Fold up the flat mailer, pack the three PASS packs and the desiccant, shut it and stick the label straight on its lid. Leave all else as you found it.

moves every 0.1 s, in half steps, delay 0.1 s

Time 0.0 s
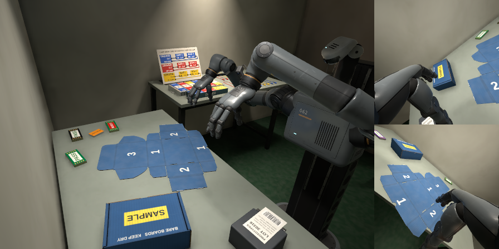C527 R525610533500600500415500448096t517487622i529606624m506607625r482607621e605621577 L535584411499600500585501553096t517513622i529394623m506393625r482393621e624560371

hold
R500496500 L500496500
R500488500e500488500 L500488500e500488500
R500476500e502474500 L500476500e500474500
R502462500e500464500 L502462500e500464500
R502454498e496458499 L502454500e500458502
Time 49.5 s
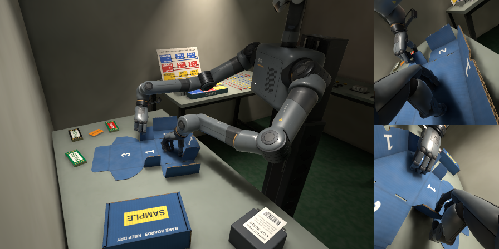C527 R446649514486599498508499400009t518527608i525562609m506544575r487540566e531593564 L492656480500600499568499427044t516485624i526424624m506425624r485422621e573596403

R497502495t500503500i500496500 L490532498500494500500t501494499i500501500
Rt500503500i500495500 L486536498498492500500t501495500m500498501
R496506497t500504500i500495500 L487540496t501494500i500497501
R494506497t500504500i500495500 L489542494500496500500
R495506495t500504500i500496500
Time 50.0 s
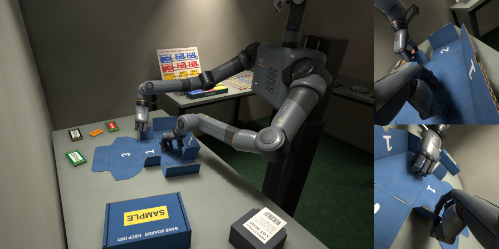C527 R447648513486599498507499400000t518532608i525555609m506544575r487540566e531593564 L490656481501600499571499430046t517490623i526429623m506426624r485422621e571597405

R507496495t500504500 Lt500488500i500495501m500497501
R523486496t500504498i500496498 Lt500487500i500496501
R532482501498500498500t502513492i499489491m500500497r500501498
R536484506t505521486i499483485r500500497 L495542491500498500500t500486500m500498501
R537490508500500500500t506523484i499482484m500500497r500500497 Lt500485500
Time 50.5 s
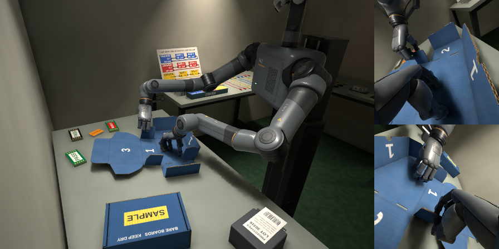C527 R452645513486599498507499400000t516535608i524550608m506544574r487540566e535597569 L490656481501600499571499430047t517492623i526430623m506427623r485422621e571597405

R537494510499500504500t506524484i499480484m500500497r500500497
R531500511496500513500t505523485m500500497r500500497 Lt499483499i500497501
R525504510494500525500m500500497r500500497 Lt499482499i500498501
R523508510493498531500m500500497r500500497 Lt499482499
R521510509493498531500 Lt499486499i500497501
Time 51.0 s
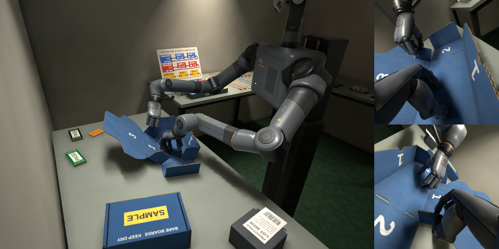C527 R461642514474596494508496400000t517537607i524551609m506544569r487540561e547605580 L489656481501600500572499430045t518490623i526430623m506427623r485422621e571597406

R519510509493500531500i498479482m500500497r500501498 Lt499490500i500496501
R517512509493500531500 L499542492t499493500i500495501m500497501
R517514509493500533500m500500497r500501498 Lt499494500
R517516509495502534500 Lt499495500i501494501
R517516509495502534500 Lt499496500m500496501
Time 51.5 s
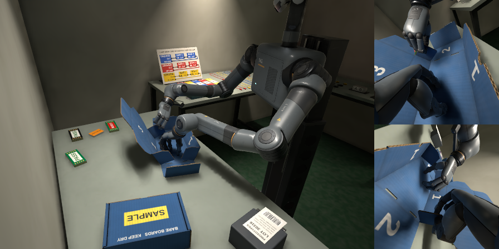C527 R467643515446583486511490401000t516537607i524551609m506544565r487541558e564613588 L489656481501600499572499430041t518486623i526430624m506427624r485422621e571597406

R517520509493500533500
R519526509493500533500
R518532511495502532500 L499538492
R511528508497502518500 L499520492t499497500
R499520506 L499496492500500500500
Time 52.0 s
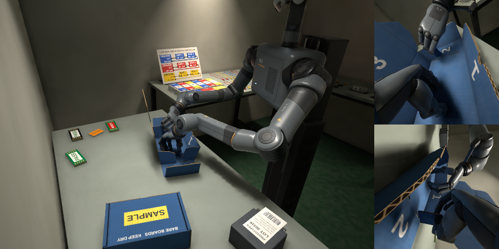C527 R472646517423561480514486402000t516537607i524551609m506544564r487542557e581617591 L489656481501600499572499430042t518486623i526429624m506426624r485422621e571597406

R493516505502500500500 L502458490500506500500
L506420491500512502500t499501500i500497500
R497512504 L512402490499516504500
R498512502 L514410486499518508500i500499500
L514432478493520517500
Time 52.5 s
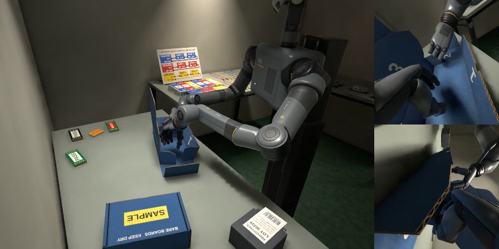C527 R472648517421558480515486402000t516538607i524551609m506544564r487542557e583617592 L491642479500600499566499425044t517484623i526423624m506423624r485422621e571590400

L515460472489520529500
R497510504 L515482472488520535500
L513494472488518535500
L513502472488518537500
Rt507522486m500501500r500501500 L513504470486518536500
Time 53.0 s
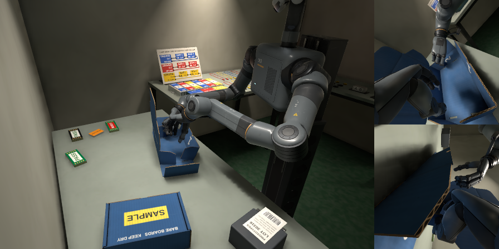C527 R472648517421558480515486402000t516538607i524551609m506544564r487542557e583617592 L494630472473596492551507414045t517484623i526423624m506423624r485422621e580585390

L513506470486516536500
L511508469488516537500
L509516469488516537500
L509530471488516535500
L505560481492512525500
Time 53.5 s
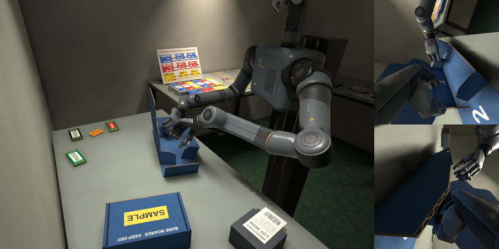C527 R472648517421558480515486402000t516538607i524551609m506545564r486543557e583617592 L497631463441580488533510406045t517484623i526423624m506423624r485422621e595587385

L500580490496506513500
L499560496
L498522500
L498502502500500500500
hold
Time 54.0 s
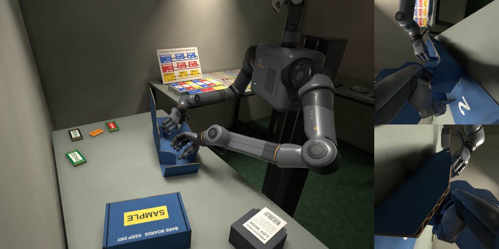C527 R472648517421558480515486402000t516538607i524551609m506545564r486543557e583617592 L498644461430571488526510404045t517484623i526423624m506423624r485422621e602595388

hold
Ri499478481
L496510501t500495500i500505500m500505500r500505500
L491524503500502500500
L491532503t500495500i500504500m500505500r500505500
L495530503t500496500i500504500m500505500r500505500
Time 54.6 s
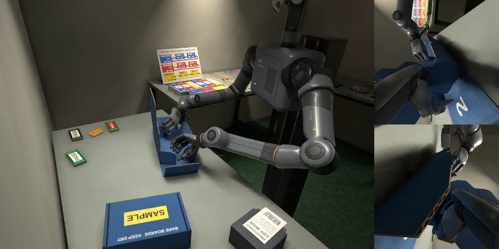C527 R472648517421558480515486402000t516538607i524551609m506545564r486543557e583617592 L497647461430571489525509404037t517480623i526427624m506427624r485427621e602596389

L491526503t500497500i500504500m500505500r500505500
L482522501t500497500i500504500m500505500r500505500
L473516502t500497500i500504500m500505500r500505500
L470518499t500502500i500504500m500505500r500505500
L468518499i500504500m500505500r500505500
